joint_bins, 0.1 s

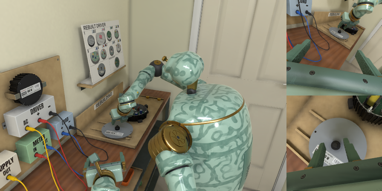R joints 123 6 -110 106 -140 109 94, 526 -32 76, 50 -28 -82, -49 -87 0, 44. L joints -40 34 61 144 -69 66 -71, 329 301 147, 63 -75 -19, -75 -65 10, 110. Torso joints 201. Base. Camera -96 767 677, 46 -79 -40, -86 -51 3

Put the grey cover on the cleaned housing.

126 128 127 127 126 126 129 101 128 128 128 128 128 128 128 255 128 128 128 128
